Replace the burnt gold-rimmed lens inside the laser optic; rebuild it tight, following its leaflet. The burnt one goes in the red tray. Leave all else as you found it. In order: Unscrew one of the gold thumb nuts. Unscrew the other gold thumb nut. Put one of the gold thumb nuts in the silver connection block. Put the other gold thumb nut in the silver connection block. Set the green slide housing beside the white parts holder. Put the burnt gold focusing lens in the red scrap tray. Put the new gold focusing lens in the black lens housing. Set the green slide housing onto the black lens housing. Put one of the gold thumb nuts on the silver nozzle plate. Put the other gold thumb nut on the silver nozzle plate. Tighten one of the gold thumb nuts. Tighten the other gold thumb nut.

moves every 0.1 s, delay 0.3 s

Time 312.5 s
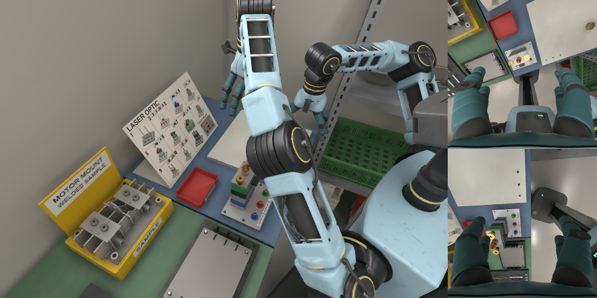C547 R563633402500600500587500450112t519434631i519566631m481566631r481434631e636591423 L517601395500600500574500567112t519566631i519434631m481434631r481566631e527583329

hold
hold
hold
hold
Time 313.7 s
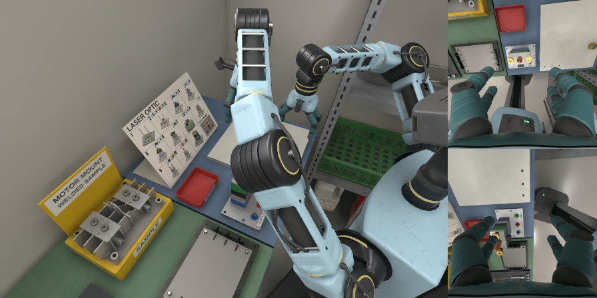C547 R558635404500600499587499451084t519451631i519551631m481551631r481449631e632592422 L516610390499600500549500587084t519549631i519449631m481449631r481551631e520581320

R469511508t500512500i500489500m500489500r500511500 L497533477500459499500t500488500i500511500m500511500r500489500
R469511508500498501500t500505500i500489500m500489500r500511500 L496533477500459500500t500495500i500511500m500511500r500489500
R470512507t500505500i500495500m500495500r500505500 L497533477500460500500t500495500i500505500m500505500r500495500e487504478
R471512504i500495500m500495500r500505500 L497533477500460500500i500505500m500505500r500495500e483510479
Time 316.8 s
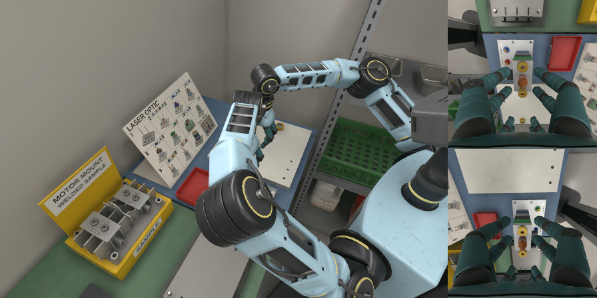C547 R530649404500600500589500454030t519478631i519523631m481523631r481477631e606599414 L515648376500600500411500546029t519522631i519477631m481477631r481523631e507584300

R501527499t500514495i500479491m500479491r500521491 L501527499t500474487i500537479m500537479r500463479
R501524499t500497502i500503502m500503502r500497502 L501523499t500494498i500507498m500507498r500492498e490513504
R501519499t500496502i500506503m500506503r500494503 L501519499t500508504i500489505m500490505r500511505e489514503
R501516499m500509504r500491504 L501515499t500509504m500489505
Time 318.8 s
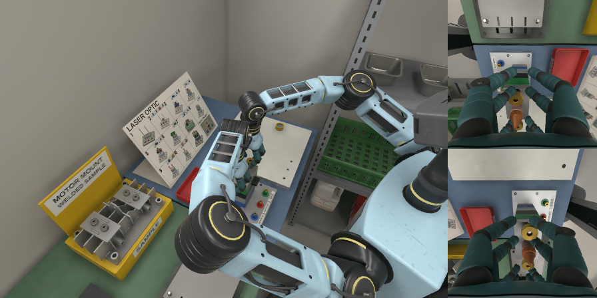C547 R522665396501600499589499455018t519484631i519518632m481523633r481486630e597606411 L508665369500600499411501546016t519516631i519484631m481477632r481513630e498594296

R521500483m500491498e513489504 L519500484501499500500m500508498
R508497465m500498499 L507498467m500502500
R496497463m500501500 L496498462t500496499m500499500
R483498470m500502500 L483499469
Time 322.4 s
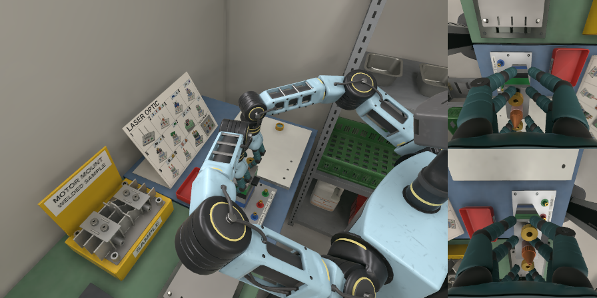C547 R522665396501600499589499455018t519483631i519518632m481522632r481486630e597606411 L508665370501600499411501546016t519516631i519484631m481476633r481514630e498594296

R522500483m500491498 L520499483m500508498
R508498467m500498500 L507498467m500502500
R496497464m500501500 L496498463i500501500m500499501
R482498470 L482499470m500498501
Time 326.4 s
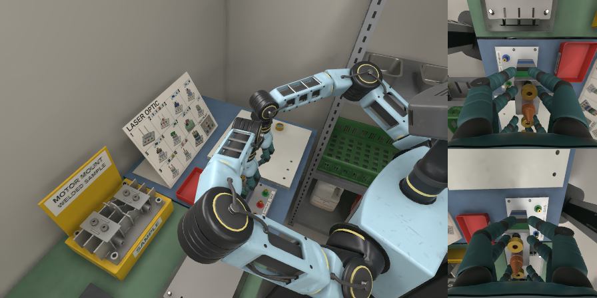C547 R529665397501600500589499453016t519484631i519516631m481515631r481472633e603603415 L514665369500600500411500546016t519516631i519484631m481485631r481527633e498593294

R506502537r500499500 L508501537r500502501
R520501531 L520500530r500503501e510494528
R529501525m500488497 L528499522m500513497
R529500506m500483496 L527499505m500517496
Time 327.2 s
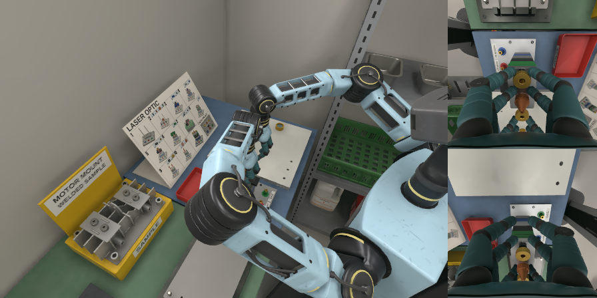C547 R531665404500600499589500455016t519484631i519516631m481516631r481485631e605605417 L516665377500600500411500546020t519518632i519483631m481485631r481516631e501592304

R472499473r500508499 L473499476r500486497
R473497489m500501500r500515497 L474498490r500482496
R481498512r500511497 L482498512r500489497
R495501531r500503499 L496500531r500498499
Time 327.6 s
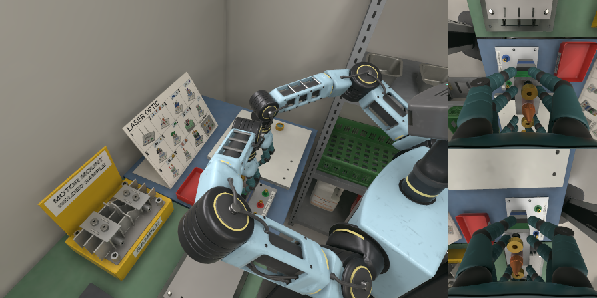C547 R529665396501600500589499453016t519484631i519516631m481515631r481472633e603603416 L514665369500600500411500546016t519516631i519484631m481485631r481527633e499593295

R507502538r500499500 L508501537
R520501531 L520500530r500503501
R528501525m500489498e525492518 L528500523m500512498e510493520
R527500507m500484497 L527500505m500516496
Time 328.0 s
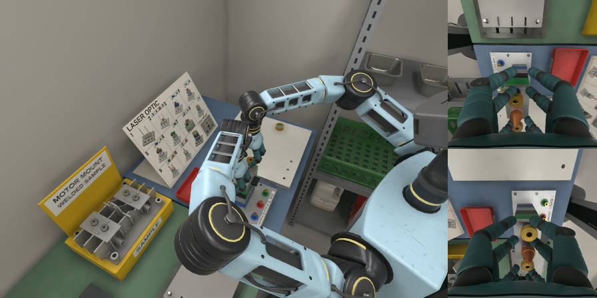C547 R522664396501600499589499455018t519483631i519518632m481522632r481486631e597606411 L508665369501600499411501546016t519516631i519484631m481478632r481514630e498594296

R520499483m500493498 L520499483m500508498
R507498467m500498500 L507498467m500502499
R495498464m500501500 L496498463m500499500
R482499470 L482499470r500496499
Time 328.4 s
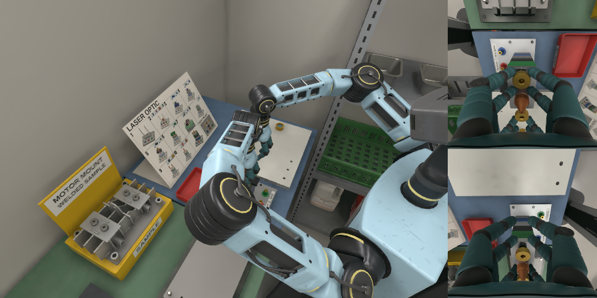C547 R531665404500600499589500455016t519484631i519516631m481516631r481484631e605604417 L516665377500600500411500546019t519518632i519483631m481484631r481516631e501592304

R473499474m500501500r500511498 L474499476r500486497
R475498491r500516497 L475498492r500483496
R483499514r500509498 L482499514r500491497
R496501532r500502499 L496501531r500498499
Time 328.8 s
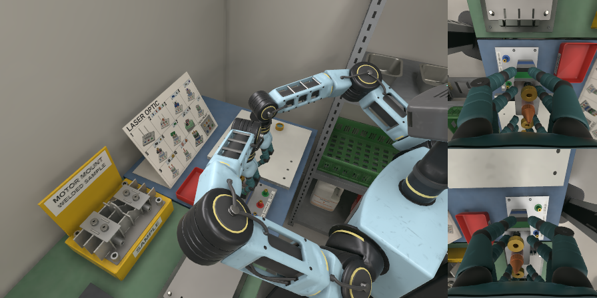C547 R528665396501600500589499454016t519484631i519516631m481515631r481474633e603603415 L514665368500600500411500546016t519516631i519484631m481485631r481526633e499593294

R507501537r500499500 L508501536r500502500
R519500530 L520499529m500502500r500502501e509494528
R527500521m500487497 L528499522m500513498
R525500503m500485497 L526500502m500516497
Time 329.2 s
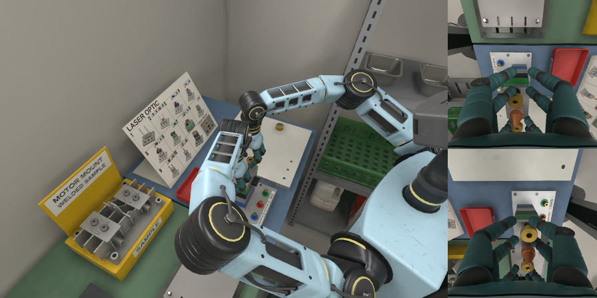C547 R523665397501600500589499455017t519483631i519517631m481524633r481486631e597606411 L508665370501600499411501546016t519516631i519484631m481477632r481514630e498594296

R520499481m500494499 L520499481m500507498
R508498468m500499500r500499500 L507498468m500501499
R495498466 L496498465m500498500
R484499474m500502500 L483500473
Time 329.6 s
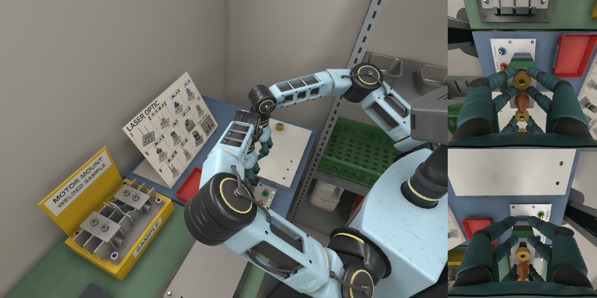C547 R530665404500600500589500455016t519484631i519516631m481515631r481485631e605604417 L516665377500600500411500546019t519517631i519483631m481485631r481516631e501592304

R478498479r500510498 L477499479r500486497
R484497488r500515497 L483498487r500483496
Rr500510498 Lr500492498
Rr500503499 Lr500499499
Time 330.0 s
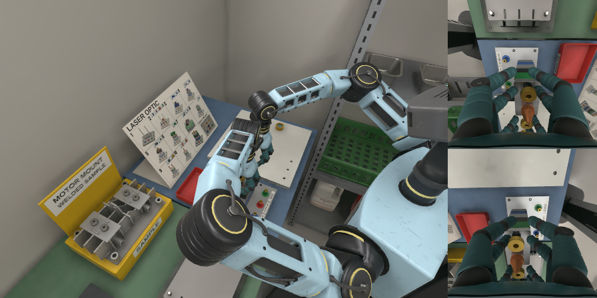C547 R528665396501600500589499454016t519484631i519516631m481515631r481474633e603603415 L514665368500600500411500546016t519516631i519484631m481484631r481525633e499592294

Rt500502499r500499500 Lr500502500
Lr500502501
hold
R501499498
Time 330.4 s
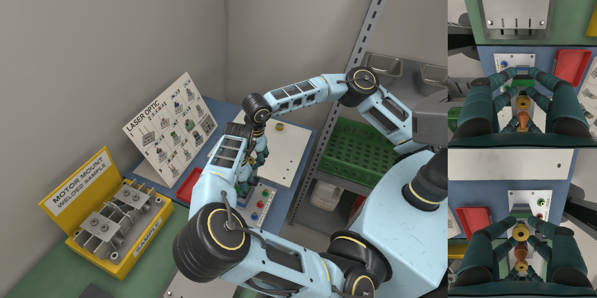C547 R525665394501600500589499455016t519483631i519516631m481516631r481486631e599605412 L511665366500600500411500546016t519516631i519484631m481484631r481514630e498594292

Rt500493500i500506500m500506500r500493500 Lt500506500i500494500m500494500r500507500
Rt500488500i500511500m500511500r500488500 Lt500511500i500489500m500489500r500511500
hold
hold
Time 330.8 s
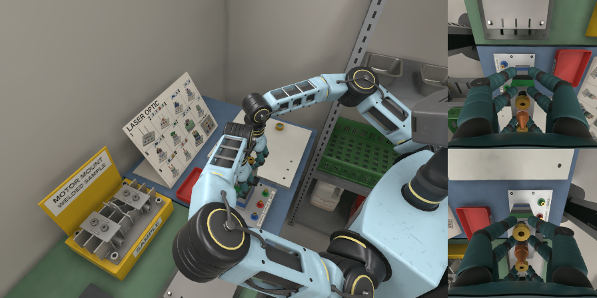C547 R525665394501600500589500455016t519484631i519516631m481516631r481484631e599605412 L510665366500600501411500546017t519516631i519484631m481484631r481516631e498594292

hold
R503498503500503500500 L503498504500503500500
R506497506500507500500 L504497508500507500500
R509496508500518500500 L504496513500518500500
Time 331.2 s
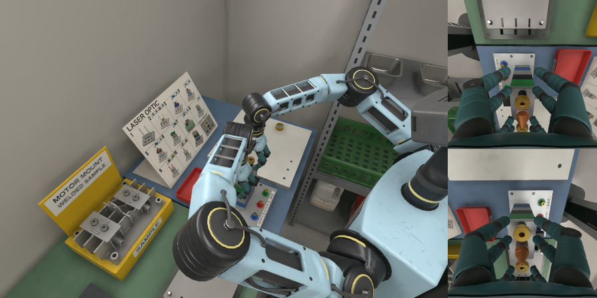C547 R525665394501600500589499455037t519473631i519526631m481526631r481473631e599605412 L510665366500600500411500546037t519527631i519473631m481474631r481526631e498594292

R511495508500528500500 L504495514500528500500
R510495505500536500500e508489501 L502495514500536500500e500503514
R508496501500536500500 L501497511500536500500
R506498499500526500500 L500498506501526501500
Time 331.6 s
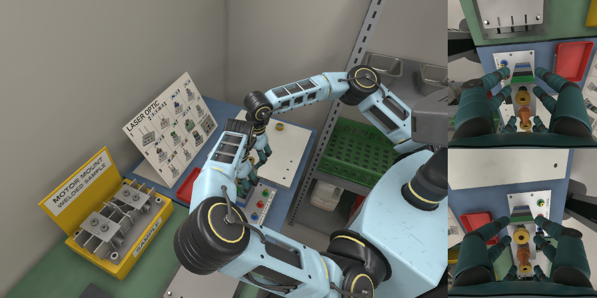C547 R526664396501600500583499444038t519473631i519527631m481527631r481473631e600604413 L511664369500600500418500557038t519527631i519473631m481473631r481527631e498594295

R503499499500514500500 L500499502501514501500
hold
hold
L502500500
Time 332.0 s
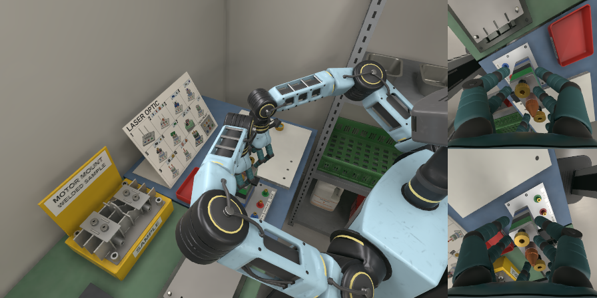C547 R529663397500600500557500418038t519473631i519527631m481527631r481473631e603600414 L511663373500600500444500583038t519527631i519473631m481473631r481527631e498595298

R502499500
hold
Lm500509500r500492500
Lm500518497r500481496
Lm500523492r500477492
Lm500522491r500477491
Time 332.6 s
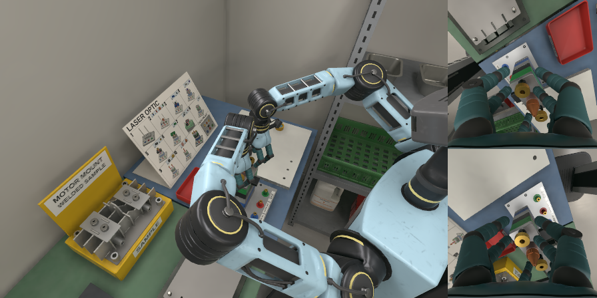C547 R529663397501600500555499416038t519473631i519527631m481527631r481473631e603600414 L511663373500600500446500584038t519527631i519473631m481473631r481527631e497595298

Lm500522491
Lm500522491r500478491
hold
hold
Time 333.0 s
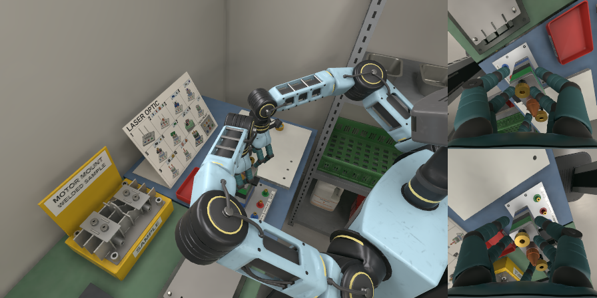C547 R529663397501600500555499416038t519473631i519527631m481527631r481473631e603600414 L511663373500600500446500584038t519527631i519473631m481481630r481519631e497595298

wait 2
Rm500486501r500513501
Rm500477493r500523493
Rm500477492r500523492
Rm500478491r500522491
Rm500478491r500522491
hold
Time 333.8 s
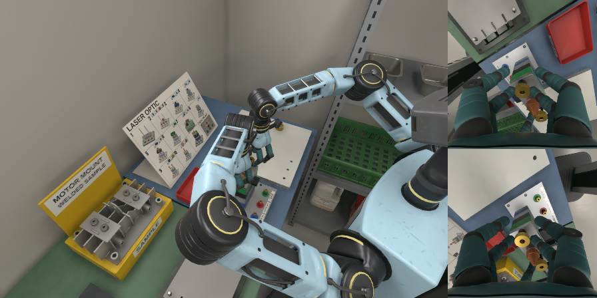C547 R529663397501600500555499416038t519473631i519527631m481519631r481480631e603600414 L511663373500600500446500584038t519527631i519473631m481481630r481519631e497595298

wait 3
R499499502500481500500 L503499497500481500500
R497499504500461500500 L506499495500461500500
R495499505500447500500 L508498494500447500500
R494500505500443501500 L509499495500443500500e510486500
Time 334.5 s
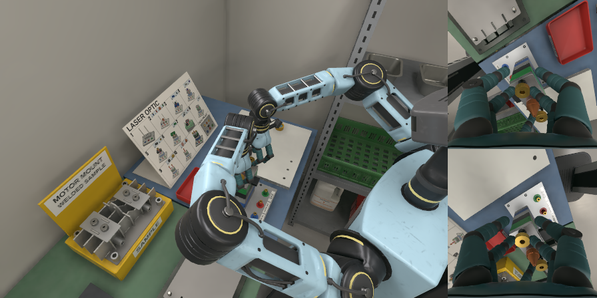C547 R529663397501600500556499417038t519473631i519527631m481518631r481481630e603600414 L511663373500600500445500583038t519527631i519473631m481481630r481519631e497595298

R493500503500442501500 L510499496500442500500
R493498501500445501500 L510498497500444499500e506493502
R495495500500460500500 L508494498500460499500e501499501
R499491501500480500500 L503490498500481500500
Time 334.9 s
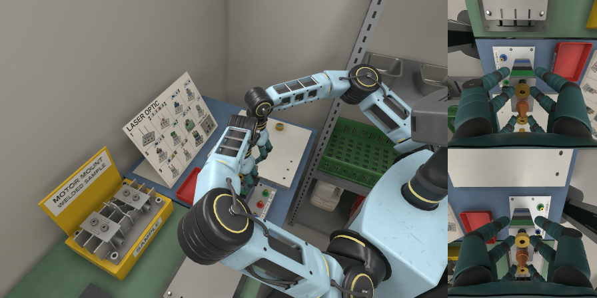C547 R526663399501600500593499463038t519473631i519527631m481518631r481481630e602604414 L513663371500600500407500538038t519527631i519473631m481481630r481519631e499592297

R505488507500502500500 L497488492500502500500
R512489514500517501500 L491490486500517500500
R517499519500528501500 L487500480500528500500
R519513520500533500500 L486513479500533500500
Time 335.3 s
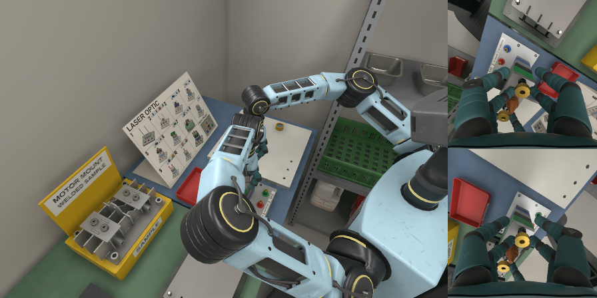C547 R525661399501600500600499504038t519473631i519527631m481518631r481481630e600606414 L515661370500600501400500497038t519527631i519473631m481481630r481519631e501590297

R515533514500530500500 L490533484499530500500
R510550506500523500500e503513509 L496550493499523500500
R506560500500515500500 L500560499499515501500e486528511
R504563498500509500500 L502564500500509501500e486531514
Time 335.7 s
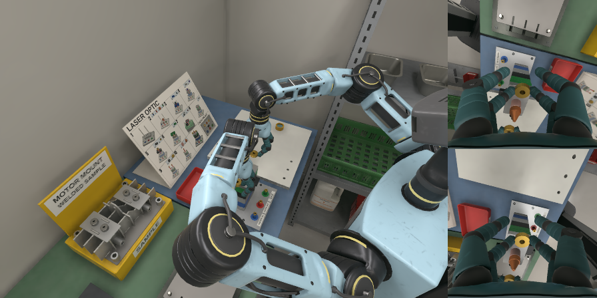C547 R530662405500600500596500473038t519473631i519527631m481518631r481481630e605605417 L511662364501600501404500527038t519527631i519473631m481481630r481519631e498594290

R503564498500505500500 L502564500501505500500e486536513
R503561498 L502561499501502500500e489533514
R503552499 L502552499e492527512
R502540499 L502541499e494523509
